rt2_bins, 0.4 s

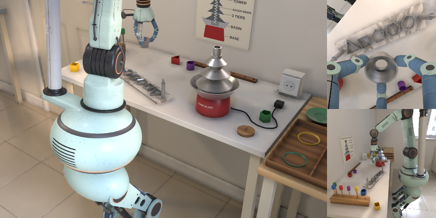R 344 125 223, 0 1 -100, 95 32 0, 49, tips 0 -33 146, 28 17 146, -28 16 146. Base. Camera -889 -891 828, 69 51 -52, 59 -80 0

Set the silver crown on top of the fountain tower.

0 139 55 151 128 129 145 194 128 128 128 128 128 128 128 128 128 128 128 128
